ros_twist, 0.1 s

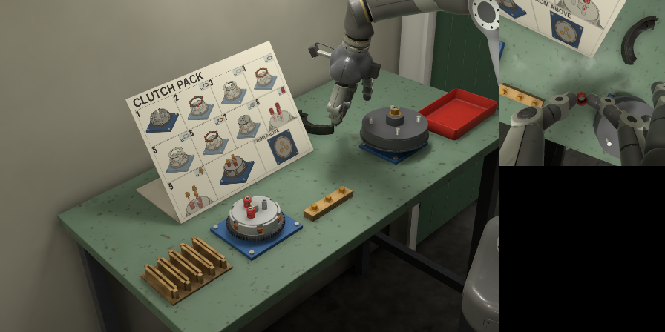R 541 -217 144, 20 0 -98, 0 -100 0, 14, tips 0 -20 176, 30 111 168, 0 17 178, -30 110 167. Base. Camera 55 1055 897, 42 -72 -55, -88 -46 -7

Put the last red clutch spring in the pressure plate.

twist: {linear: {x: 0.039, y: 0.229, z: -0.020}, angular: {x: -0.03, y: -0.01, z: 0.35}}
gripper: {position: 0.000}
thumb: {thumb_x: 0.000, thumb_y: 0.000, thumb_z: 0.000}
index: {index_x: 0.000, index_y: 0.000, index_z: 0.000}
middle: {middle_x: 0.000, middle_y: 0.000, middle_z: 0.000}
ring: {ring_x: 0.000, ring_y: 0.000, ring_z: 0.000}
cmd_vel: {linear: {x: 0.000, y: 0.000}, angular: {z: 0.00}}
